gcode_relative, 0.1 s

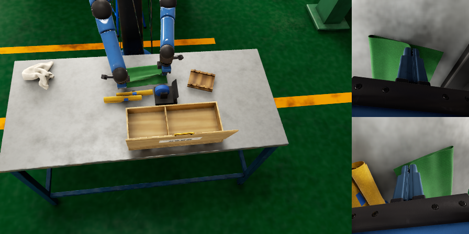R 527 -113 890, -42 0 -91, -91 0 42, 2. L 487 140 890, -14 0 -99, 99 0 -14, 2. Base. Camera 1534 -88 2312, -46 15 -88, 18 98 8

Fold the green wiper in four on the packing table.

T1 G91 G1 X1.3 Y-0.5 Z-0.5 A0.0 B0.0 C0.0 S0.0
T2 G91 G1 X1.8 Y0.1 Z-0.3 A0.0 B0.0 C0.0 S0.0
